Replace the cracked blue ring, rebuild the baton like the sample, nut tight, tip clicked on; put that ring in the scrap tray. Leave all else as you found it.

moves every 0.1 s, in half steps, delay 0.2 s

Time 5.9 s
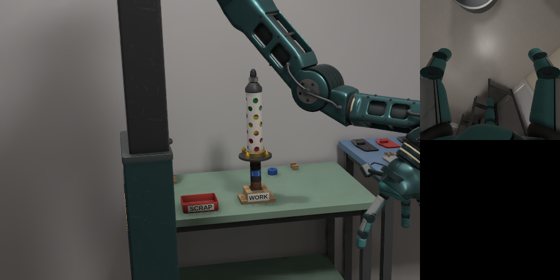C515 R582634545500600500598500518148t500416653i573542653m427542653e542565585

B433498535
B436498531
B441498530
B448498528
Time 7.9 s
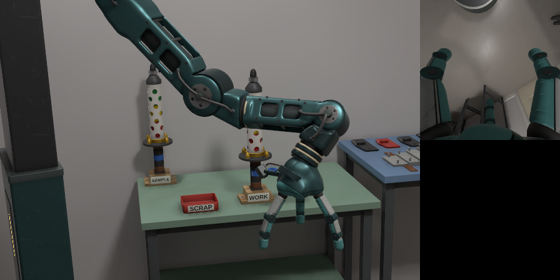C515 R539634552500600500592500538148t500416653i573542653m427542653e495565583

R519490515500492498500t500511500i490494500m510494500
R530486522500488498500t500509500i491495500m509495500
R540480533500484496500t500506500i491495500m509495500
R549476543502480494500t500505500i491495500m509495500
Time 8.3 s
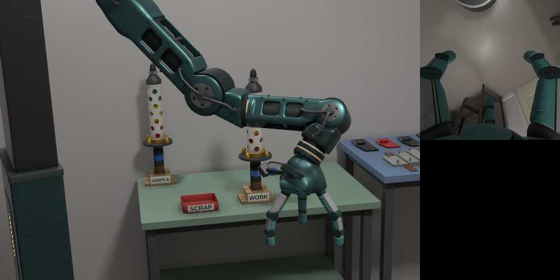C515 R542632554501600500591499542129t500427653i563536653m437536653e497563585

R558470556502476494500t500505500i491495500m509495500
R562464566502472494500t500507500i491495500m509495500
R565462574502470494500t500508500i491495500m509495500
R563460580501468492500t500508500i490494500m510494500
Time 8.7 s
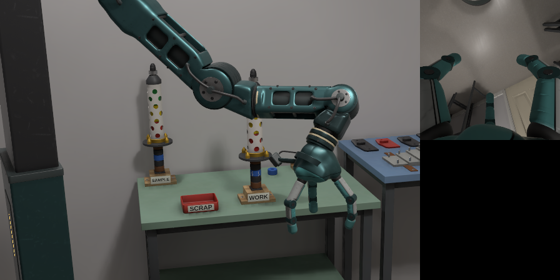C515 R555626566505600501581495558105t500436653i551529653m449529653e502560591

R560460584501468492500t500508500i490494500m510494500
R556460586502468494500t500508500i490494500m510494500
R550458589502468494500t500508500i489494500m511494500
R546460593502468494500t500509500i489494500m511494500
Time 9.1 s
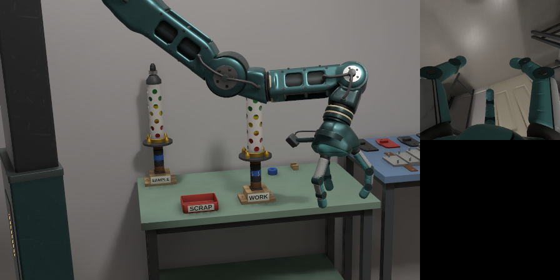C515 R566619581509600503568491573082t500445653i540523653m460523653e508555600

R540460596504468494500t500512500i490494500m510494500
R537460598504468494500t500512500i495497500m505497500
R531460598502468494500t500513500i496498500m504498500
R525460601502466496500t500505499i493496498m507496498
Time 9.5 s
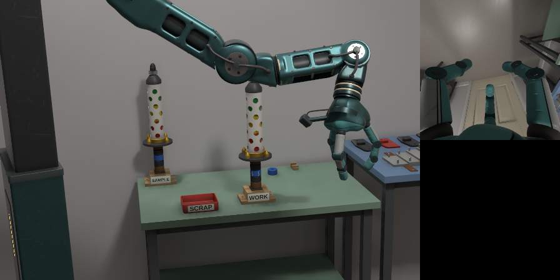C515 R576609603512599508546487588053t500460653i527516653m473516653e511551610

R521460601502466496500t500518494i476486489m524486489
R517460603502468496500t500505500i501500500m499500500
R509462604502468496500t500510497i492496496m508496496
R505460604502466496500t500495503i512507505m488507505
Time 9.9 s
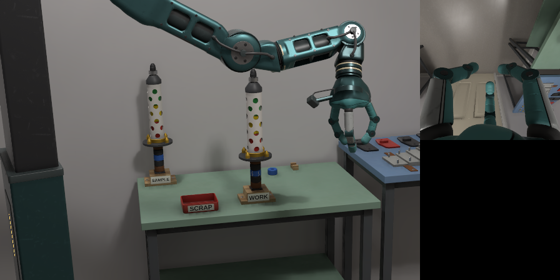C515 R581602622513599511526486596022t500474650i513508648m487508648e513546621

R499462604502466496500t500496502
R495462605502466496500i509505503m491505503
R489464603500466496500
R487462603500466496500
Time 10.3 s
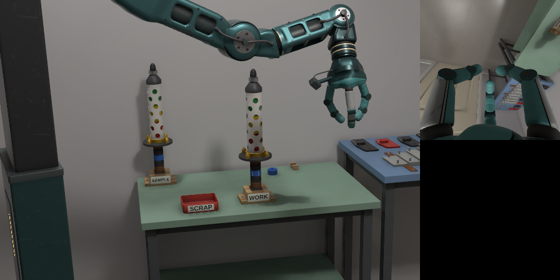C515 R581593647512598515498485599040t500471653i524514652m476514652e512541632

R481464603500466498500
R475464604500464498500
R469464602500464498500
R465466601500464498500
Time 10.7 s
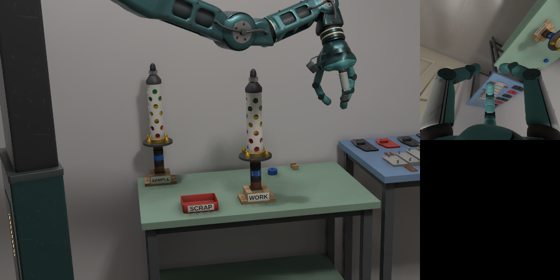C515 R577585669510598517473486595042t500471653i525515652m475515652e510537644

R460468597498464498500
R454468595498462498500
R450470594498462498500
R448472590496462498500
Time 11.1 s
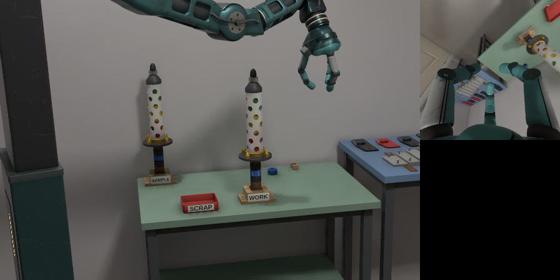C515 R570579687507598518452487587042t500471653i525515652m475515652e505532654

R443474584494462498500
R441476580494462498500
R441480576494464498500
R439482570494464498500
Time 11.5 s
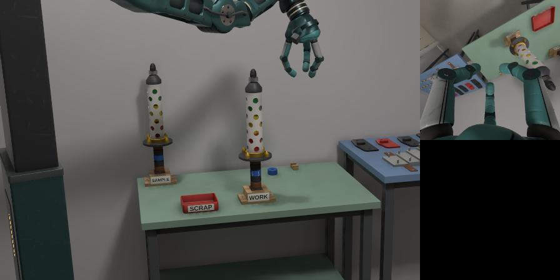C515 R557573707503599515427491568042t500471653i525515652m475515652e498529664

R436486564494462498500
R438490558492462499500
R441492550490464499500
R445496544490466499500
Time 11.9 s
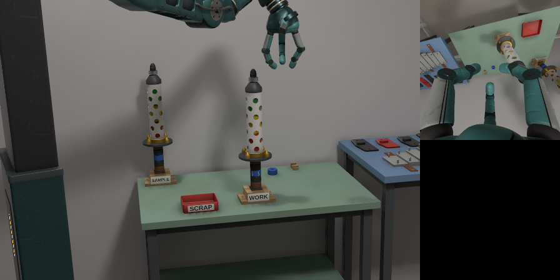C515 R545570720501599512413495549042t500471653i525515652m475515652e490527671

R452498535492472499500
R460500527492476499500
R469502518492480499500
R477504514494484500500
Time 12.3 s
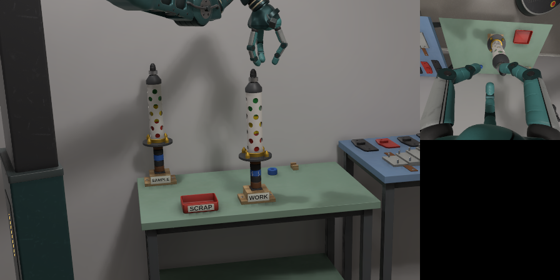C515 R534569728500600504404499529042t500471653i525515652m475515652e483526676

R485502509496490500500
R490500505498494500500
hold
hold
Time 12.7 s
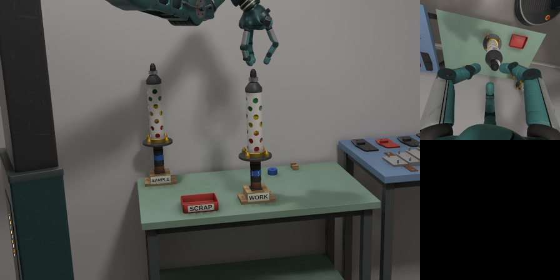C515 R530570730500600500402500519042t500471653i525515652m475515652e481526677

R500500500
hold
R500502500500502500500
R498510498500512500500
R494520496500522500500
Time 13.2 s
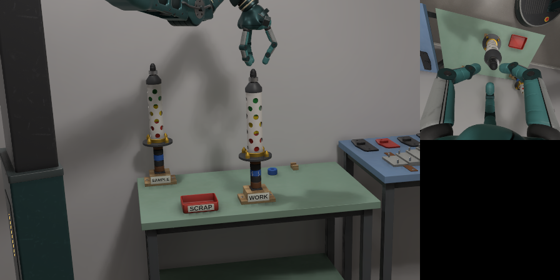C515 R529570730500600500402500519042t500471653i525515652m475515652e481526677

R492528497500530500500
R492530497500530500500
R494532498500526500500
R496532498500518500500t500503500i498499500m502499500
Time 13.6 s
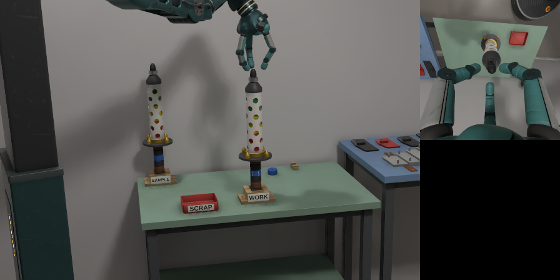C515 R528575730500600500407500537042t500471653i525515652m475515652e480524678

R496532498500510500500t500506500i496498500m504498500
R498528498
R500518500t500506500i496498500m504498500
Ri496498500m504498500
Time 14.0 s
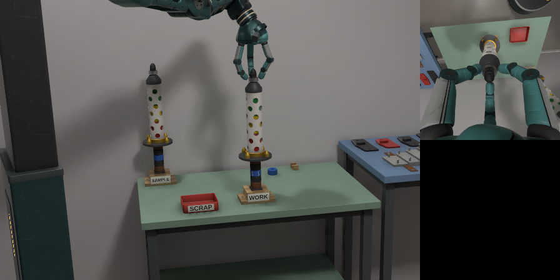C515 R527582730500600500411500545034t500476653i522513652m478513652e480521679

Rt500501500i496498500m504498500
Rt500504498i496497498m504497498
Rt500516492i482490490m518490490
Rt500529483i468482476m532482476
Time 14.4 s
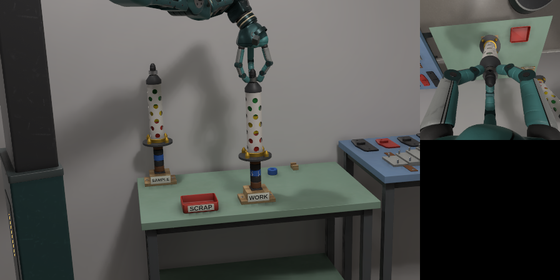C515 R527582730500600500411500545027t500479653i519511652m481511652e481520679

Rt500534477i462478466m538478467
Rt500532479m536479469
hold
hold
hold
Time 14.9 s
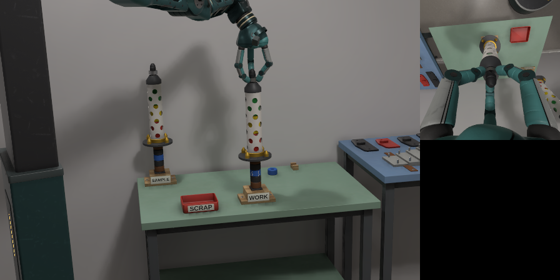C515 R527583730500600500410500545021t500482651i518510651m484509650e480520679

hold
R500494500
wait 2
R500494500502490500500
R498494500502474500500
R498494498500456500500
R498494498500438500500
R500494498500420500500
